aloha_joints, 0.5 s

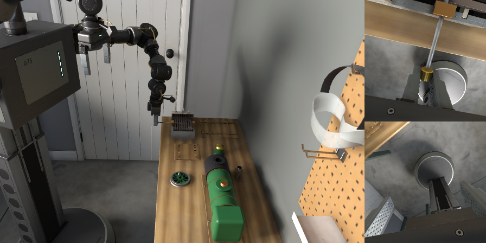R joints 144 -4 -91 107 -63 49 -147, 309 57 495, 0 0 -100, 0 -100 0, 110. L joints 79 67 -113 114 -61 -15 -26, 362 439 52, -2 -1 -100, 35 -94 1, 16. Torso joints 836. Base. Camera 877 -736 875, -25 81 -53, 94 33 6
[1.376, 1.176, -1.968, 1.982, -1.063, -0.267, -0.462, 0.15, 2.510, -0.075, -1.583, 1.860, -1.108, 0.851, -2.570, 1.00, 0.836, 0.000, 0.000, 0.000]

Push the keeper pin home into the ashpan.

[1.394, 1.102, -1.932, 1.748, -1.063, -0.162, -0.587, 0.00, 2.508, -0.079, -1.590, 1.850, -1.108, 0.853, -2.579, 1.00, 0.836, 0.000, 0.000, 0.000]
